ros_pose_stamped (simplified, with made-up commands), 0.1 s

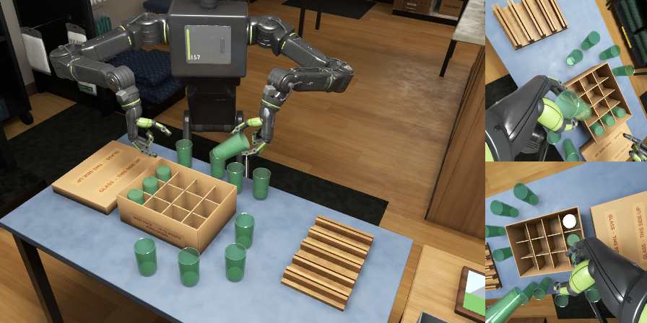R 509 -140 230, 5 83 -56, 33 -54 -77, 43, tips 15 7 124, 15 86 125, 6 43 74, -10 40 66, -22 39 59. L 524 106 246, 1 -82 -57, -54 -48 69, 47, tips 14 -12 124, 23 -76 125, 6 -72 125, -10 -42 56, -22 -41 51. Base. Camera 1606 72 981, -80 3 -60, 2 100 3
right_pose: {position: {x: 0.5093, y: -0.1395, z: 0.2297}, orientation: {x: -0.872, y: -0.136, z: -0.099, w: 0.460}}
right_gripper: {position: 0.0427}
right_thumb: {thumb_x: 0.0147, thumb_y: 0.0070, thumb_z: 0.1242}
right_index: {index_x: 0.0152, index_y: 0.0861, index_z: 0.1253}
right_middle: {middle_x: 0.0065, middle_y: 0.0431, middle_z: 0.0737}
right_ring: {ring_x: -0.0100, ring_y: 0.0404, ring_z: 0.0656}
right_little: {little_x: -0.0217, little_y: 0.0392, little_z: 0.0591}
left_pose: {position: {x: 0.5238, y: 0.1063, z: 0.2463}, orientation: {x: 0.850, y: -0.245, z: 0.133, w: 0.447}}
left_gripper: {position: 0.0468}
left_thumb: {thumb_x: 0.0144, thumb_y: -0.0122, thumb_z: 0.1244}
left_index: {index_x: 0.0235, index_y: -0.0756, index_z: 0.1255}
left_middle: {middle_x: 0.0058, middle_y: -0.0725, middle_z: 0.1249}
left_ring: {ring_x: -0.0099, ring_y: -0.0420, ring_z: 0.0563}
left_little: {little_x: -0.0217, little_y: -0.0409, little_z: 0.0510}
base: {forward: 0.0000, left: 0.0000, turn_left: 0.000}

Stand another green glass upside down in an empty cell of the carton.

right_pose: {position: {x: 0.4846, y: -0.1151, z: 0.2538}, orientation: {x: -0.789, y: -0.127, z: -0.116, w: 0.590}}
right_gripper: {position: 0.0425}
right_thumb: {thumb_x: 0.0146, thumb_y: 0.0071, thumb_z: 0.1243}
right_index: {index_x: 0.0152, index_y: 0.0860, index_z: 0.1253}
right_middle: {middle_x: 0.0065, middle_y: 0.0431, middle_z: 0.0738}
right_ring: {ring_x: -0.0100, ring_y: 0.0404, ring_z: 0.0658}
right_little: {little_x: -0.0216, little_y: 0.0395, little_z: 0.0592}
left_pose: {position: {x: 0.4879, y: 0.0732, z: 0.2588}, orientation: {x: 0.767, y: -0.232, z: 0.172, w: 0.573}}
left_gripper: {position: 0.0318}
left_thumb: {thumb_x: 0.0167, thumb_y: -0.0387, thumb_z: 0.1194}
left_index: {index_x: 0.0218, index_y: -0.0596, index_z: 0.1223}
left_middle: {middle_x: 0.0060, middle_y: -0.0597, middle_z: 0.1215}
left_ring: {ring_x: -0.0100, ring_y: -0.0422, ring_z: 0.0562}
left_little: {little_x: -0.0213, little_y: -0.0409, little_z: 0.0510}
